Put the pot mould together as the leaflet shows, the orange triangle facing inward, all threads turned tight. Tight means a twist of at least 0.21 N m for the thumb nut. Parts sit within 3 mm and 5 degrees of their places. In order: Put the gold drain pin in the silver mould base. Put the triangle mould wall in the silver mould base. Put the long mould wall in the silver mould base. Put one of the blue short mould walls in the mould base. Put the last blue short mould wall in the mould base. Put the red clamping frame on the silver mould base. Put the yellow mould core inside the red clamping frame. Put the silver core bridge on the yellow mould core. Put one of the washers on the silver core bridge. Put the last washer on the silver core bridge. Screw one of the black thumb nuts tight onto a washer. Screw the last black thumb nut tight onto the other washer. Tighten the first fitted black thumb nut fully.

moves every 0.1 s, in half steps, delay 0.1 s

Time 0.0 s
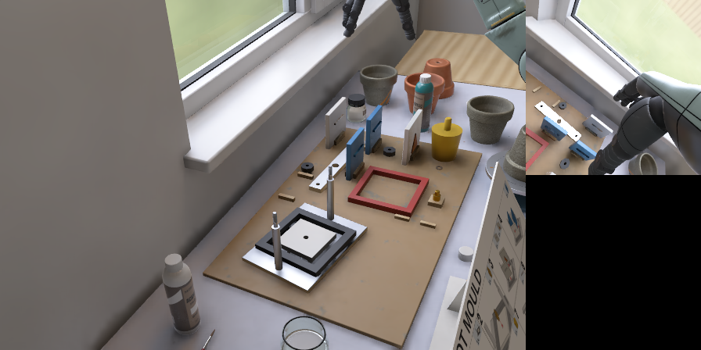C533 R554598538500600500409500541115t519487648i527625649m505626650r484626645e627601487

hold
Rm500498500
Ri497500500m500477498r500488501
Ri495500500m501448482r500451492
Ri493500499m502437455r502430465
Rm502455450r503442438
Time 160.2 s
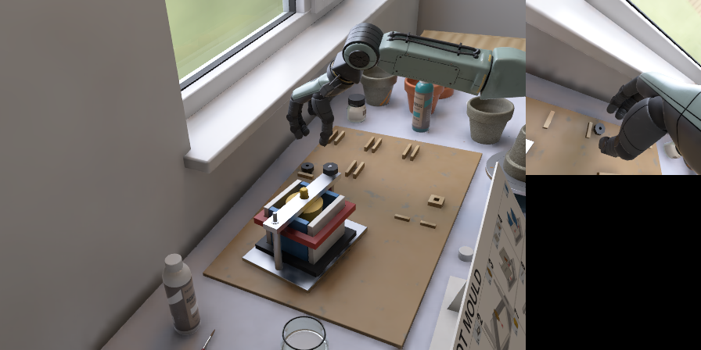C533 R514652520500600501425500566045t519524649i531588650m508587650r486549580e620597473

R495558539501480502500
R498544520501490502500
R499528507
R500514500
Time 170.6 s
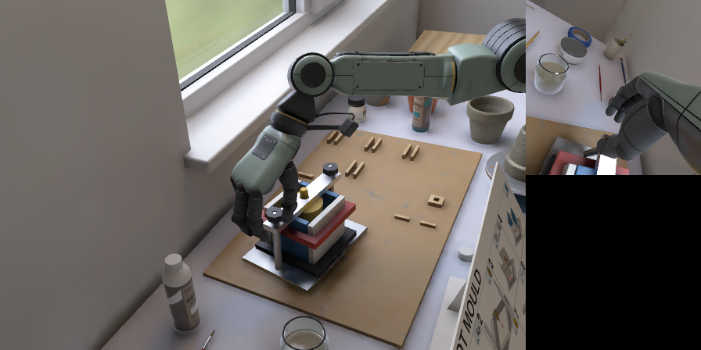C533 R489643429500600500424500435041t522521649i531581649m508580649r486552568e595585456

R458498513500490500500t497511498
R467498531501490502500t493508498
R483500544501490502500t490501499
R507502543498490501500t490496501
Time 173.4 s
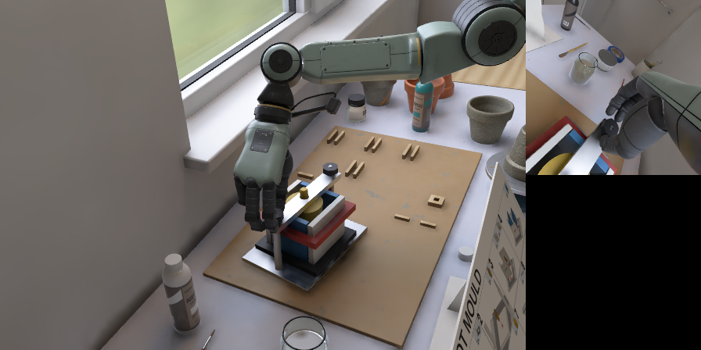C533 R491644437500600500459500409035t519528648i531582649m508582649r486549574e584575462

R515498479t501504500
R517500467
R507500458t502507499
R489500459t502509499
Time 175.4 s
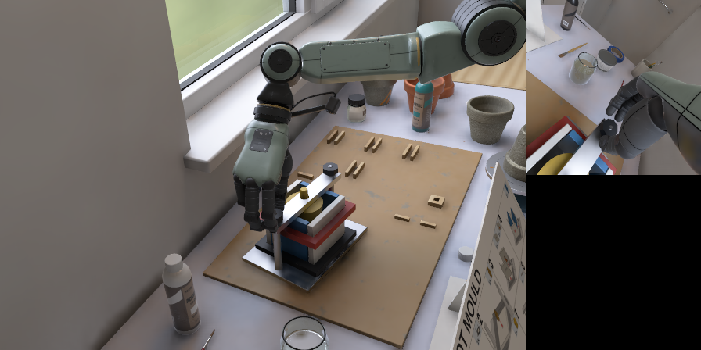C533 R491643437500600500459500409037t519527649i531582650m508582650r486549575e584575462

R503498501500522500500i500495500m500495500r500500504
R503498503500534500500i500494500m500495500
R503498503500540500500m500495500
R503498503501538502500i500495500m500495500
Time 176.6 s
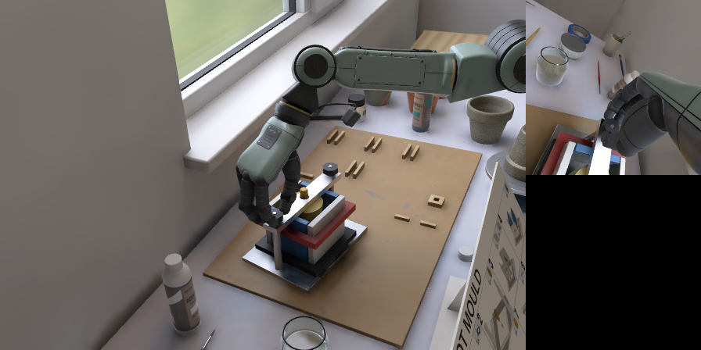C533 R492643437500600500423500436021t520534648i531572649m509576650r486548576e598586459

R500500504500528500500r500500497
R500500504502546499500r500501497
R502500504502558499500r500501497
R502500504503560501500
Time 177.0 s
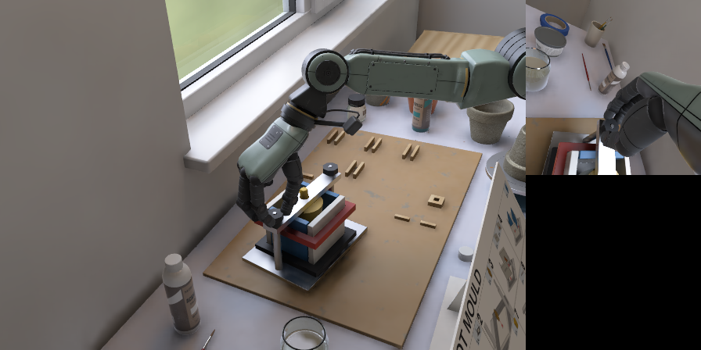C533 R492643437501600499406500465021t519534648i531571650m509576650r486549571e604590456

R502500504503560501500r500501497
R502500506500560500500
R502500506500560500500
R502500506502560499500t506528491r500501498
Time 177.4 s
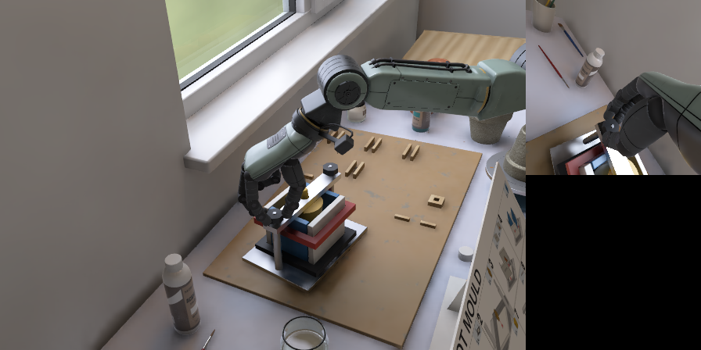C533 R491643437500600499400500509020t516534648i531571650m509576651r486550569e607592452

R502500506504560498500
R502500506502562499500t509528491r500501499
R502500506502560499500
R505500507502556499500
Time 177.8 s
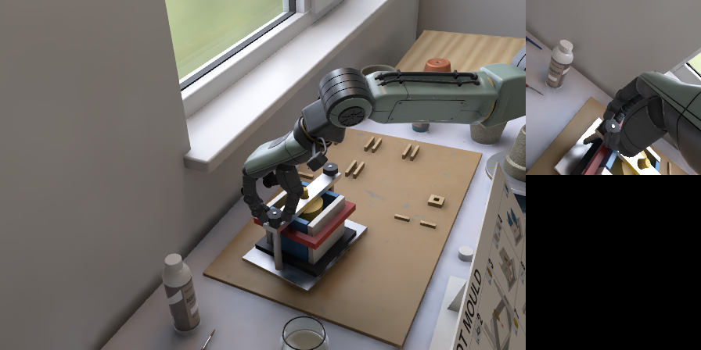C533 R491643437499600499414500551020t514534648i531570649m509576651r486551567e604590446

R505498507501544497500t512528490m498480491
R505498507503530497500
R505498507503518497500
Rt514529490
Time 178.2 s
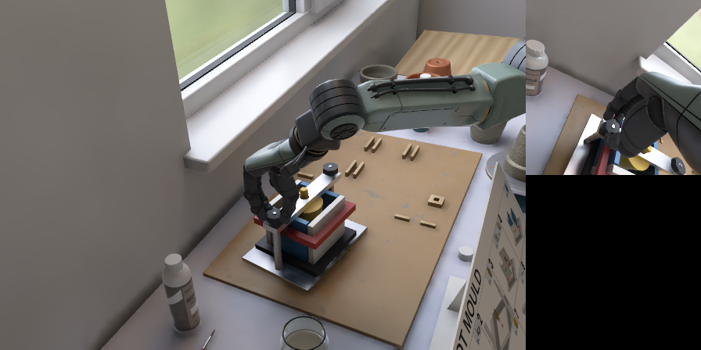C533 R491643437499600500427500569020t514534647i532569649m509576651r486552567e600586443

hold
Rt515529491
hold
R507498506500508500500t516529490
R507498506500516500500
R505500507501528497500
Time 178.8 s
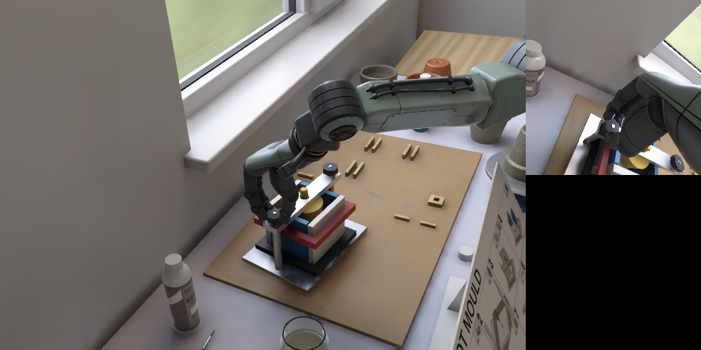C533 R491643437499600500430499571020t514534647i532570650m509576651r486552567e599586442

R504500505501538497500t517529490
R506498504501538497500
R507498506501528497500
R507498506499518498500t518529490
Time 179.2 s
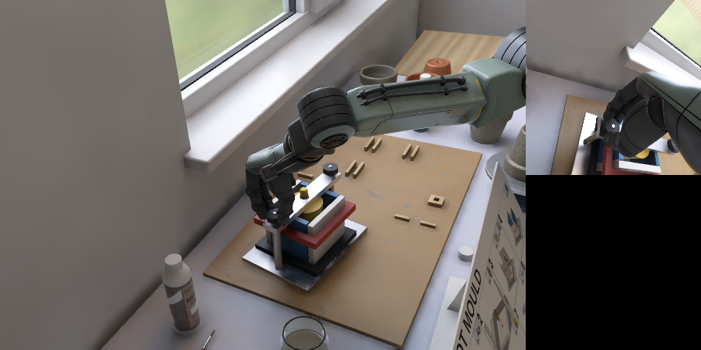C533 R491643437499600500447499585020t514534647i532570650m509576651r486552567e593581439

hold
Rt519530489i496486494
R506498504
Rt517529490
Rt510514497i498494498m499490496
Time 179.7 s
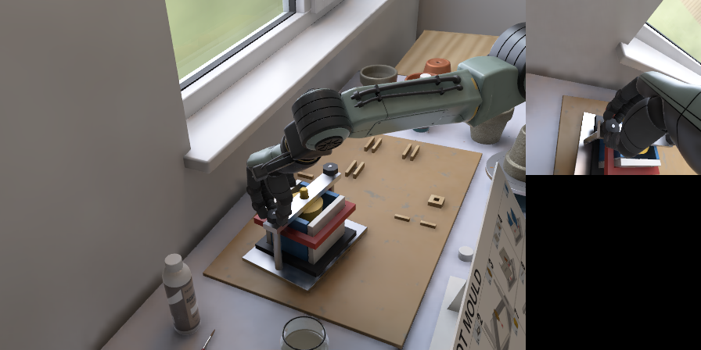C533 R491643438499600500450500587020t514534647i532569649m509576651r486552567e593580439

Rt500499500i500501500m500499500
R506496504m500501500
R506496504
R506488504t501500500i499501500m500500499
R504476505t501499500m500501500
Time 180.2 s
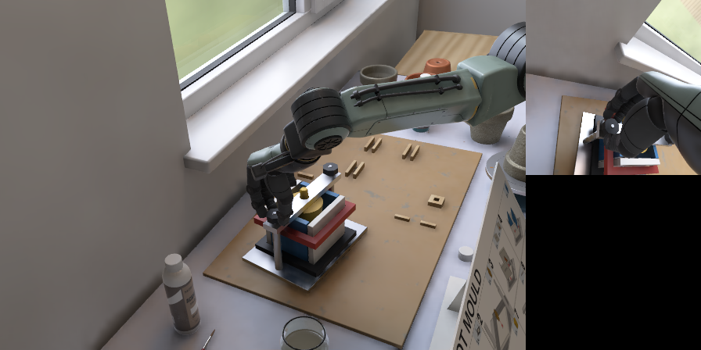C533 R491642438499600500452500588025t514532648i533573650m509578651r486552567e593580439

R503458503t501495500i499504499m500505500r500499501
R502442499t503492501i499512500m500508500r500498506
R504442505501494497500t504491501i499514500m500509499
R514454518501484497500t503495500r500499507
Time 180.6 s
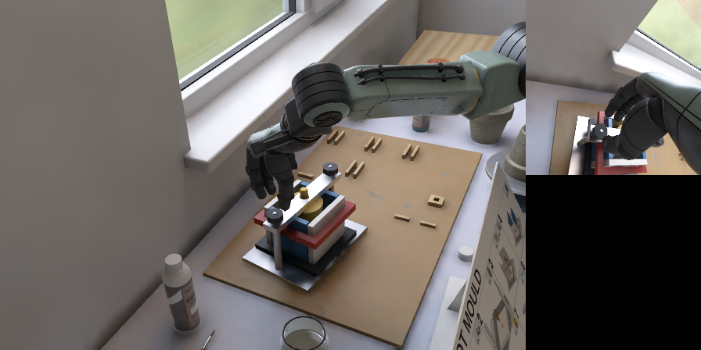C533 R492631439500600500450500587041t517525648i531583650m509586650r486550572e593581439

R527474534499472498500t502499500m499502499r500499507
R539490547500462500500t501501500
R544498555500456500500
R548506563500450500500r500500501
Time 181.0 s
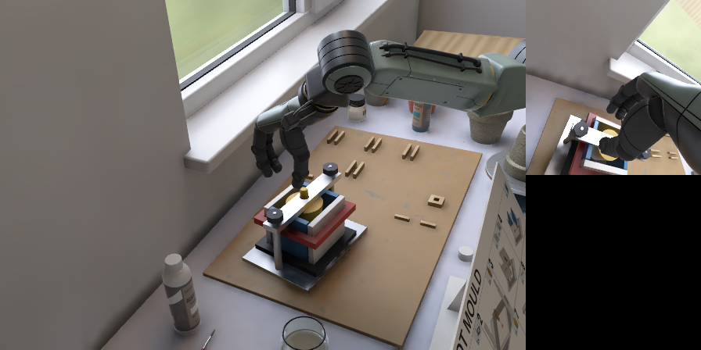C533 R499627448500600500429500571045t519524648i531587650m508588649r486549579e606591447

R552514567500444500500t501501500r500500501
R555520570500444500500
R554522568500446500500
R551526566499446498500
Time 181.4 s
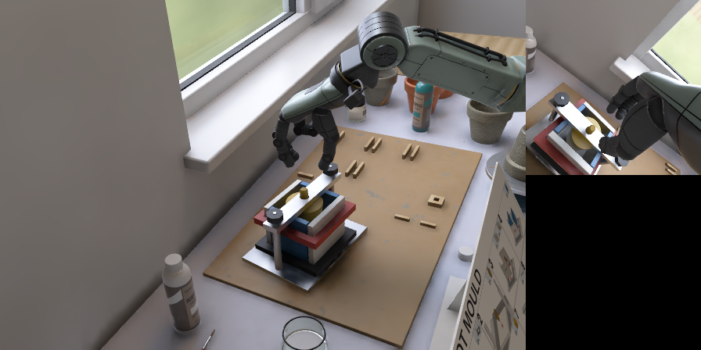C533 R511631462500600500406500535044t519524648i531587650m508588649r486548580e623599458

R546532559500452500500
R540538550500458500500
R527534534500472500500
R514526518500486500500
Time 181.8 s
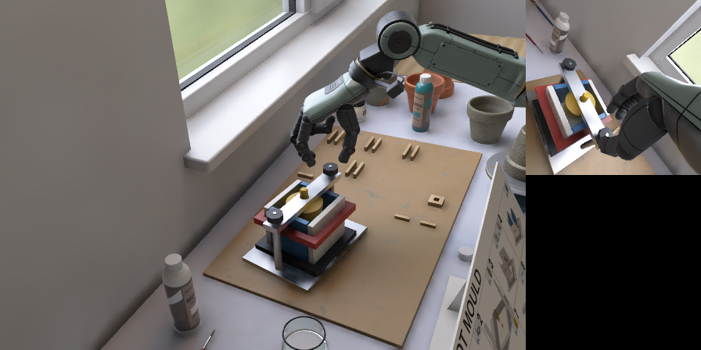C533 R519637472500600500400500506044t519525648i531587650m508588649r486549580e631602462

R505516507
hold
hold
hold
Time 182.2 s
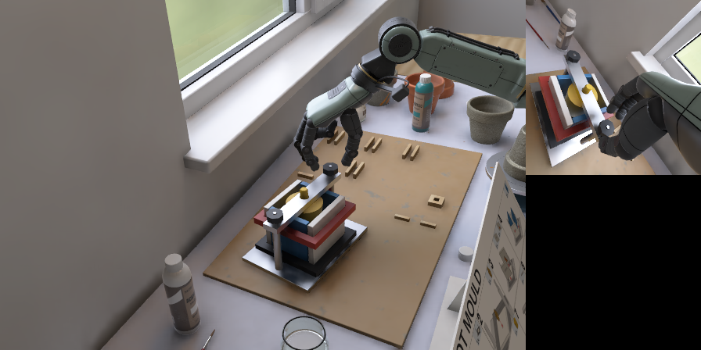C533 R520640474500600500400500503044t519525648i531587650m508588649r486549580e633602463

R502506499500498500500t500502500i500498500m500498500
R502512499500496500500t500504500i500496500m500496500
R500514500t500504500i500496500m500496500
R500512500502498499500t500504500i500496500m500496500
R500508500502500499500t500503500i500496500m500496500
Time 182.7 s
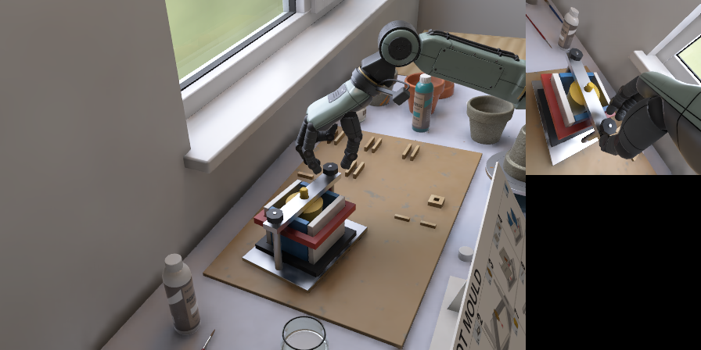C533 R520642474500600500400500501037t520528648i531584650m508584649r486549580e634602463

R502502499500504500500t500503500i500496500m500496500
R502500499500506500500t500504500i500496500m500496500
R500500500500506500500i500496500m500496500
R500500500500504500500t500504500i500496500m500496500
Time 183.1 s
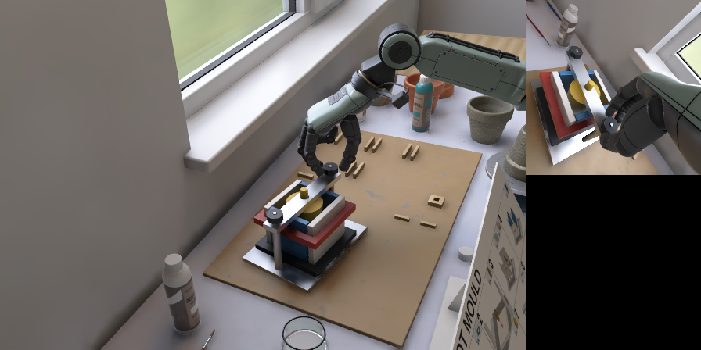C533 R521643474500600500400500503029t520532648i531579650m508579649r486549580e634602462

R500500500500506500500t500504500i500501500m500501500
R500500500500510500500t500505499i499498499m500498499
R500500500500514500500t501516496i498492498m500492497r500500497
R500500500500526500500t503526491i498486496m500486495r500500496
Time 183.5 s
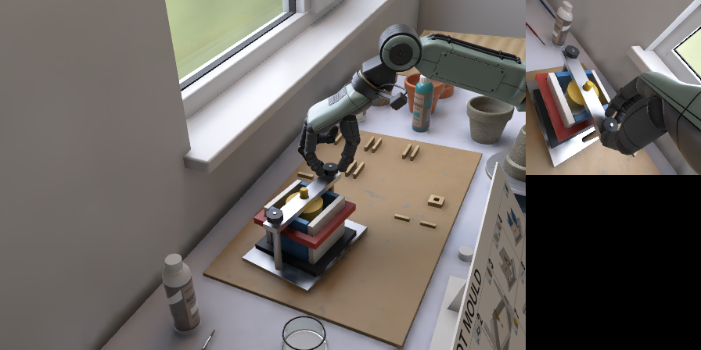C533 R521643474500600500400500510024t519534649i531578650m508578649r486549580e634602462

R500500500500540500500t504529489i498485495m500486494
R500500500500550500500t505530489i498484495m499485494r500500497
R501498502500554500500t508529489r500500497
R499498503500548500500r500500497
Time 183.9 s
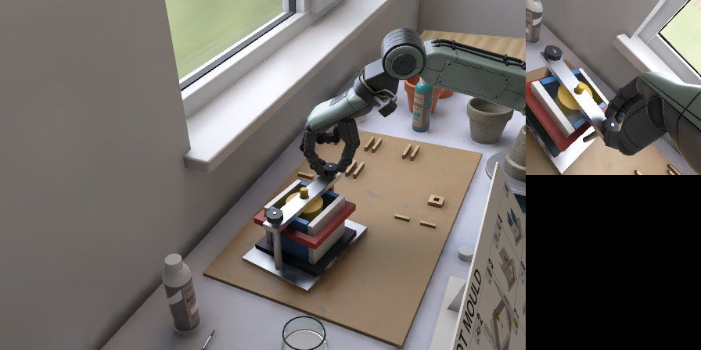C533 R520643473500600500406500535021t514536648i531575649m508577649r487549575e634602460

R500498504502540499500t513529490r500501497
R502498504502528499500t515529490i497487496r500501497
R501498502500518500500
Rt518530490r500501497
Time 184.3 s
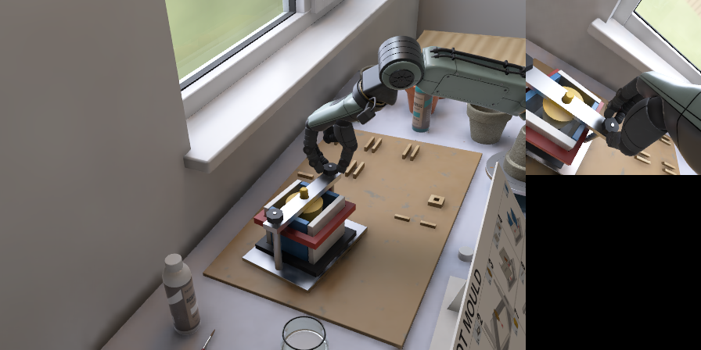C533 R520643473500600500421500562019t510537647i532573649m508577650r486550571e632602458

hold
Rt520530489m499483493r500501498
hold
Rt515523493i497490497m499487495r500501499
Rt506508499i499497499m500496499r500500501
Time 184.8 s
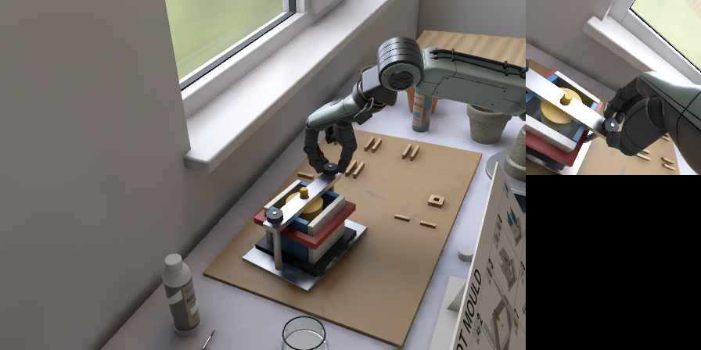C533 R520643473500600500422500563019t511537647i532573649m508577650r486551568e632602458

R501496502t499500500i500501500m500501500
Rt500499500r500499501
R501494502m500501500
R500486500t501500500i500500499m500501500
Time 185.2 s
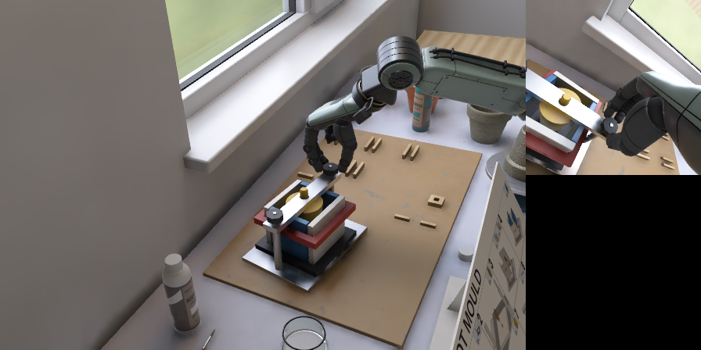C533 R520643474500600500423500563023t510534648i532575650m508578650r486550569e631602458

R502474499t501498500i500502500m500503500
R502454499t503494500i499508500m500506500r500499503
R502434499t506491501i499511501m500509500r500499506
R510416498t506489501i499512500m500511500r500499507
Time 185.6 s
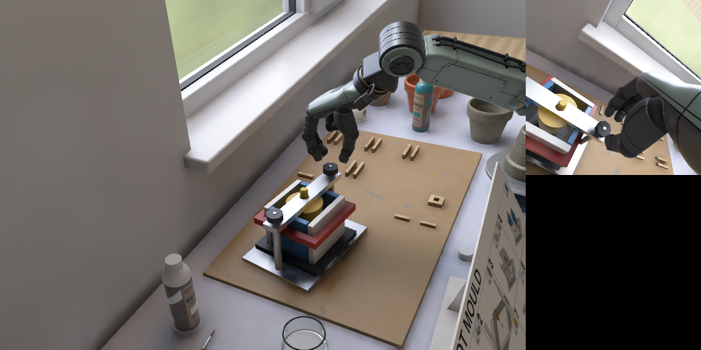C533 R521632474499600500423500564035t513529648i532582650m508585650r487549572e629601458

R522412495t505489501i499511500m500511500r500499506
R538426493t503490500i500510500m500510500r500499505
R551446492i500507500m500505500
R557474492m500501500
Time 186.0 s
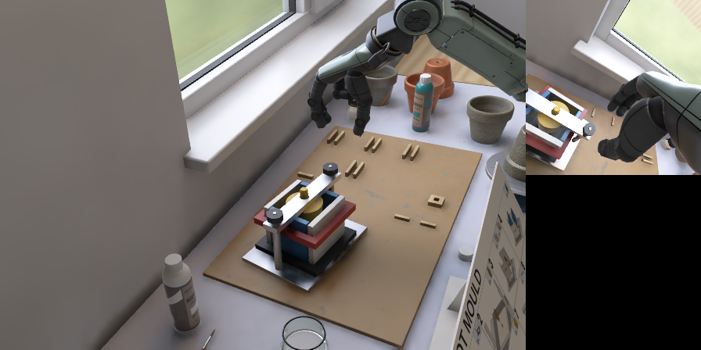C533 R528616472499600500423499564060t518517648i531595650m508597650r487548579e630601458

R555496492
R541510494t501499500
R523512497
R510508498
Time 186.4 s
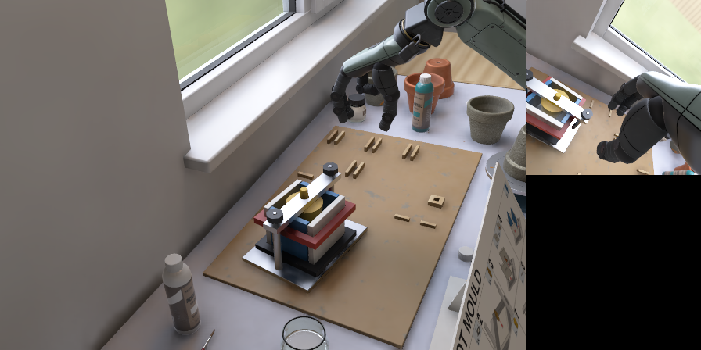C533 R537617471499600500423500564062t519516648i531597650m508597650r487548579e638603458

hold
hold
hold
hold
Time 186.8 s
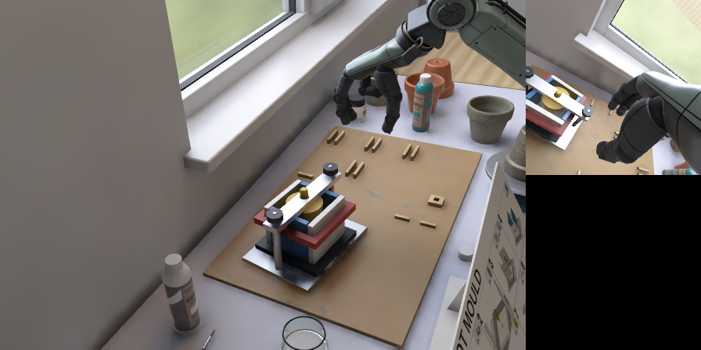C533 R538617471500600500423500564062t519516648i531597650m508597650r487548579e638603458

hold
hold
hold
hold
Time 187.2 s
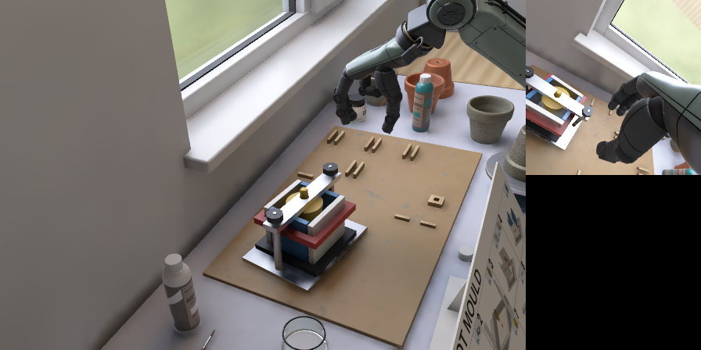C533 R538617471500600500423500564062t519516648i531597650m508597650r487548579e638603458

hold
hold
hold
hold
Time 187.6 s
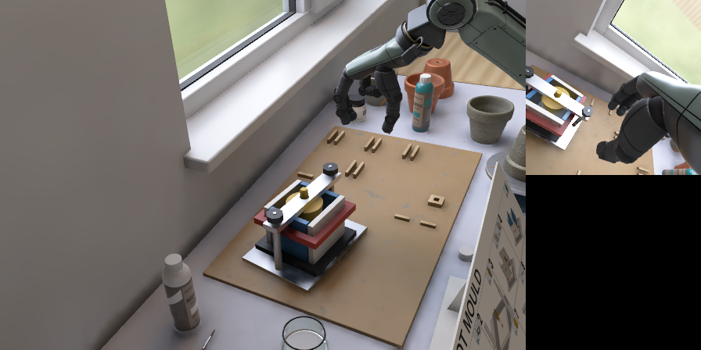C533 R538617471500600500423500564062t519516648i531597650m508597650r487548579e638603458

done
